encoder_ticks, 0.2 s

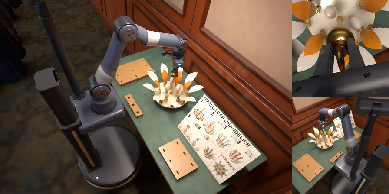R joints 7 35 74 0 71 -168, 548 -59 259, 0 1 -100, 34 94 1, 25. Torso joints 559. Base. Camera -55 -752 1096, 31 55 -78, 88 -48 1
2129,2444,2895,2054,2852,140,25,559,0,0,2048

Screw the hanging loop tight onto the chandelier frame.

2128,2443,2895,2053,2853,221,10,559,0,0,2048
